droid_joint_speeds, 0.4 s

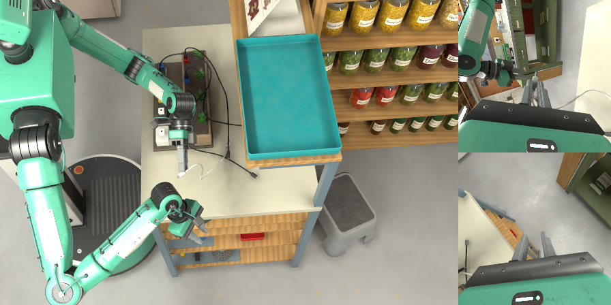R joints 2 59 0 126 39 -98 -119, 484 -477 202, 38 -27 -89, -58 -82 1, 28. L joints 39 -2 -54 98 65 -64 45, 456 -263 246, -10 -88 -46, 30 41 -86, 11. Torso joints 717. Base. Camera 512 -987 1649, 6 47 -88, 99 -15 -1

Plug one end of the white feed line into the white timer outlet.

[0.00, 0.00, 0.00, 0.01, 0.00, 0.00, 0.00, 0.75, 0.80, -0.32, -0.02, -0.33, 0.42, -1.09, 0.62, 1.00, 0.000, 0.000, 0.000, 0.000]
